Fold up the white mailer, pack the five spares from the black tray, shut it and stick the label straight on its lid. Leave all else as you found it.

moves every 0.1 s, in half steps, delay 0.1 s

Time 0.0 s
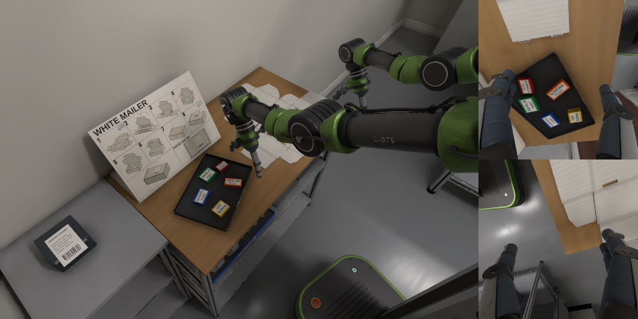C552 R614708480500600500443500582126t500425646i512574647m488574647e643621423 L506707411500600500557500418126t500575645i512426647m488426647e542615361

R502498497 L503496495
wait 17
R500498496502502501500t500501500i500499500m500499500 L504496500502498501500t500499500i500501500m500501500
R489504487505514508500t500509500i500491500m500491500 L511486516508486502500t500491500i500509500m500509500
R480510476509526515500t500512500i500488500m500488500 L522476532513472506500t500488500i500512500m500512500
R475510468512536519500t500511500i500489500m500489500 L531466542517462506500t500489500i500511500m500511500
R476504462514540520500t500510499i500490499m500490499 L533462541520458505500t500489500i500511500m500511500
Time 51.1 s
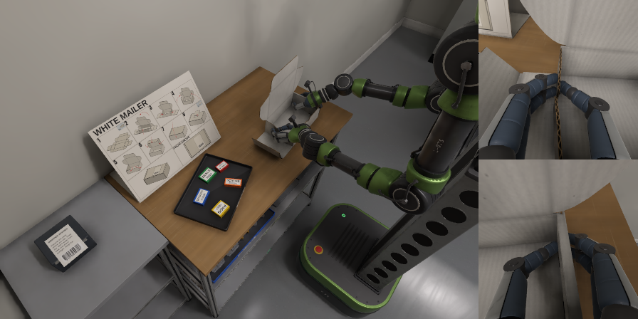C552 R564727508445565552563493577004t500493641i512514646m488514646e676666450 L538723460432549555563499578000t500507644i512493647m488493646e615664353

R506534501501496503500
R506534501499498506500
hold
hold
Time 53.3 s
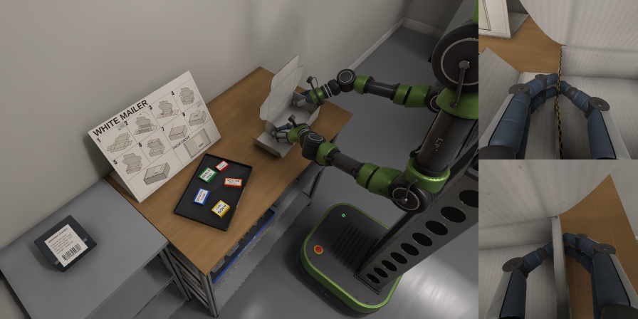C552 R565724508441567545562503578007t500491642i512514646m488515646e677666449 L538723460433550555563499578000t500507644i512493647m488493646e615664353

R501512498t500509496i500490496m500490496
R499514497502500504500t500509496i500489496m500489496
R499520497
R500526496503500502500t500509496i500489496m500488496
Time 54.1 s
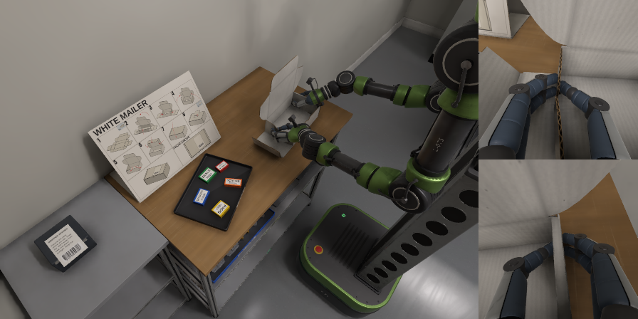C552 R565725508440566546563503578004t500492642i512513645m488514645e677666450 L538723460432549555563499578000t500507644i512493647m488493646e615664354

R500538496506498501500
R500538496 Lt500477487m500519490
hold
hold
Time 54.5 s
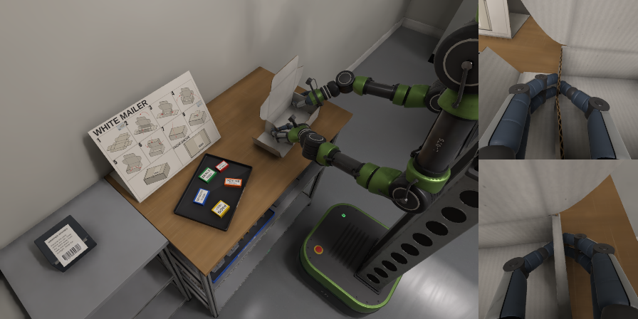C552 R565726508442567546562500578004t500492642i512513645m488513645e676666450 L538723460432549555563499578000t500507644i512493647m488493646e615664354

R500536496506500506500
hold
hold
hold
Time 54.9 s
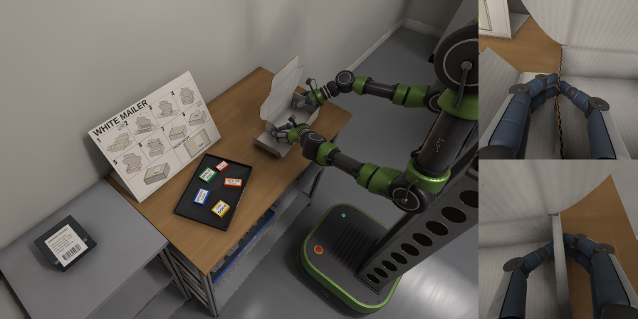C552 R565726508442567546562500578004t500492642i512512645m488513645e676666450 L538723460432549555563499578000t500507644i512493647m488493646e615664354

R499536495507500507500
R499536495510500504500
R499536495512500503500
R499536495512500503500
R499534495
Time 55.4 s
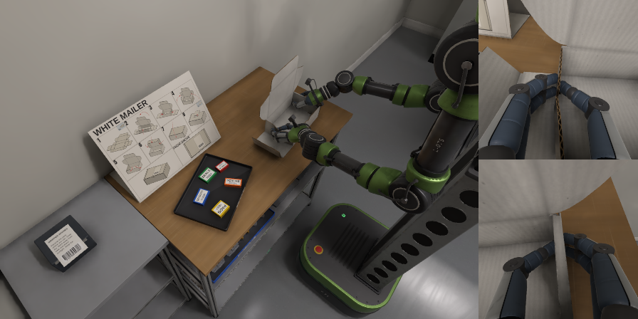C552 R565726508443567547562497578004t500492642i512513645m488513645e676666450 L538723460432549555563499578000t500507644i512493647m488493646e615664354

R499534495509498505500
hold
hold
hold
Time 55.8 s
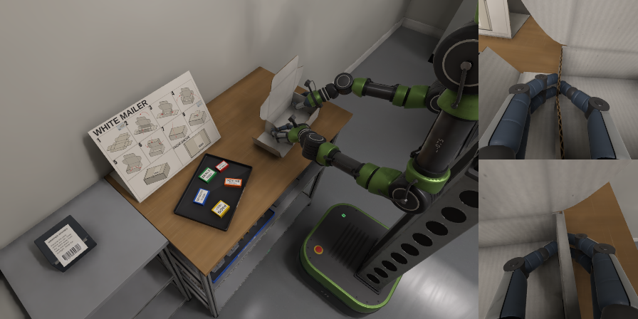C552 R565726508445566551564494577004t500493641i512514646m488514645e677666450 L538723460432549555563499578000t500507644i512493647m488493646e615664354

R502518497499494506500t500506498i500491497m500492497
R502508497497494505500t500502499i500497499m500497499
R503500499494494506500t500499500i500501500m500501500
R503492499490496508500t500493504m500501501
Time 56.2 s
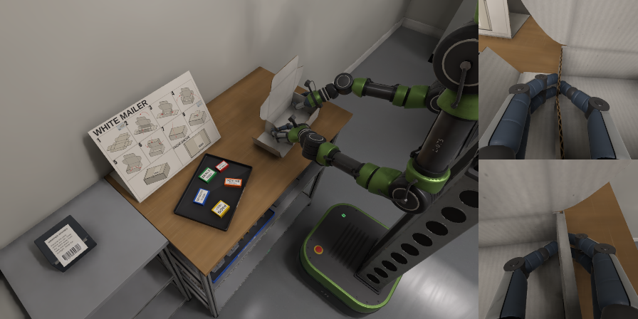C552 R565726508445566551564494577005t500493641i512515646m488514646e677666450 L538723460432549555563499578000t500507644i512493647m488493646e615664354

R503492499489496510500t500496503i500497500m500497500
R502494501491496511500t500501501i500495499m500495499
R502502501494498510500t500505498
R502510501498498508500
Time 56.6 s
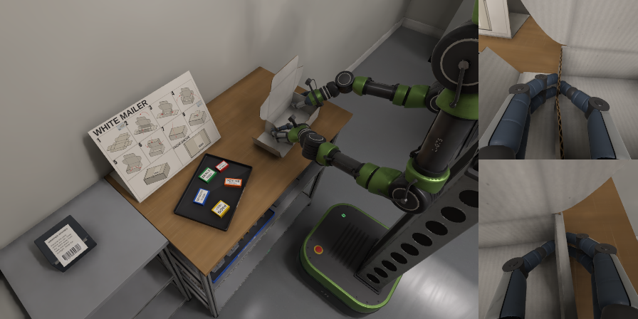C552 R565725508443567547563500578011t500488645i512516647m488516647e677666449 L538723460433549555563499578000t500507644i512493647m488493646e615664353

R500520500502498508500t500505498m500494498
R503526499506498509500
R503532499506496509500t500503499i500495499
R503536499509496508500t500501500i500494498
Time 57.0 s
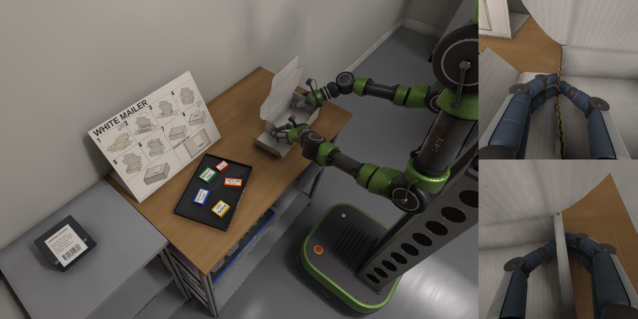C552 R565726508441566547564502577008t500491643i512516647m488516647e677666449 L538723460432549555563499578000t500507644i512493647m488493646e615664354

R503536499
R503536499505494508500
R505536499
hold
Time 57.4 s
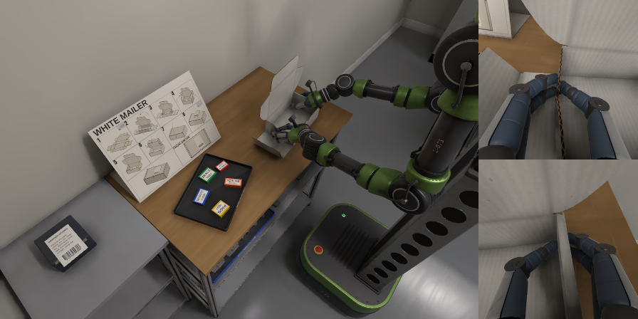C552 R564726508442563551563496577007t500491643i512516647m488516646e677666449 L538723460432549555563499578000t500507644i512493647m488493646e615664354

hold
R507538500493498512500
R507540500492498514500
R507542500489498514500
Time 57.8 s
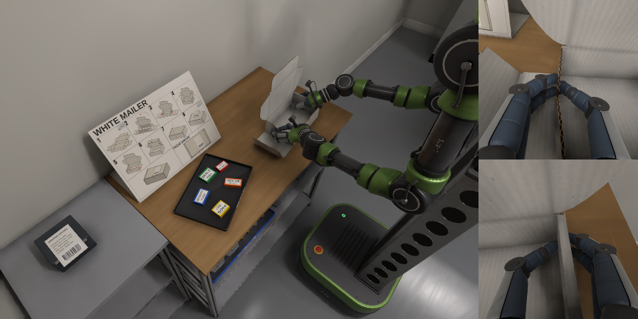C552 R564726508441563551563496578008t500492643i512516647m488516647e677666449 L538723460432549555563499578000t500507644i512493647m488493646e615664354

R509544501489498514500
hold
R512546500489496510500
R512548500
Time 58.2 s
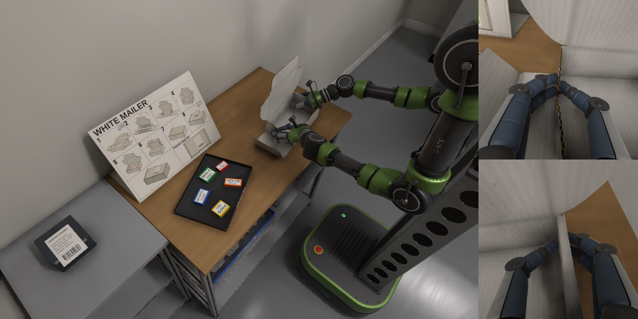C552 R564725508439561551563499577008t500492643i512517647m488518647e677666449 L538723460432549555563499578000t500507644i512493647m488493646e615664354

hold
R512548500490496508500
hold
hold
